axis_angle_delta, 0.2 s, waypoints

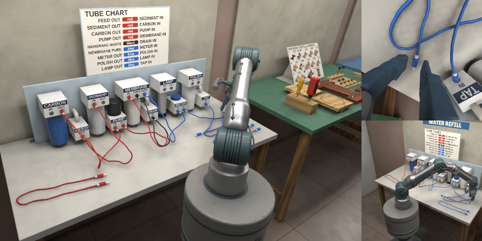R 650 -347 42, 29 17 -94, 53 79 30, 32. Base. Camera -648 506 796, 80 -35 -49, -37 -93 6

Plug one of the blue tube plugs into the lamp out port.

position: -0.1 -0.2 -0.8; rotation: 0.43 0.57 0.70 4.3; gripper: 1.7
base: 0.0 0.0 0.0
